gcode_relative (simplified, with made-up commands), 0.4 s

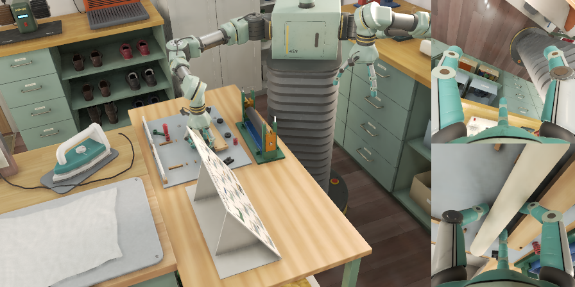R 517 -365 926, 0 0 -100, -52 85 0, 60, tips 0 -37 147, 33 19 147, -33 19 147. L 400 210 1154, 0 0 -100, 0 -100 0, 142, tips 0 82 147, 71 -41 147, -71 -41 147. Base. Camera 1751 65 1875, -77 -23 -59, -23 97 -9

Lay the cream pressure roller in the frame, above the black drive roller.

T1 G91 G1 X0.0 Y0.0 Z0.0 A0.0 B0.0 C0.0 S32.9
T1 M100 (thumb) 0.0 9.5 -0.1
T1 M100 (index) -5.3 -3.2 -0.4
T1 M100 (middle) 5.7 -3.7 -0.4
